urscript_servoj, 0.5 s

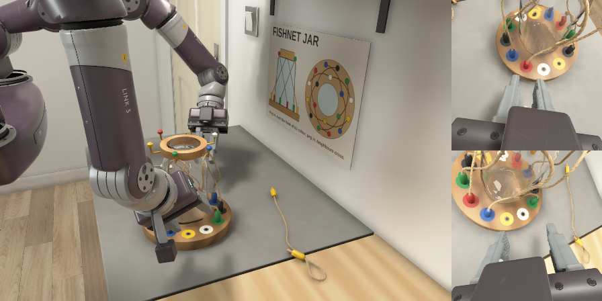R joints 43 22 52 101 -91 -45 -38, 381 -272 104, 51 48 -71, 85 -18 49, 56. L joints -11 70 0 71 -133 -64 40, 487 -45 97, -32 -61 -73, -87 49 -2, 23. Torso joints 772. Base. Camera 235 -812 487, 34 84 -42, 93 -37 0
servoj([0.7480, 0.3871, 0.9159, 1.7563, -1.5833, -0.7771, -0.6557]) # right
rq_move(103) # right
servoj([-0.1943, 1.2225, 0.0050, 1.2403, -2.3159, -1.1120, 0.6956]) # left
rq_move(194) # left
set_torso([0.772])
set_base([0.000, 0.000, 0.0000])

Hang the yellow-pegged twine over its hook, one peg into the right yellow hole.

servoj([0.6566, 0.4615, 0.9117, 1.5627, -1.6046, -0.8095, -0.8725]) # right
set_base([0.000, 0.000, -0.0001])
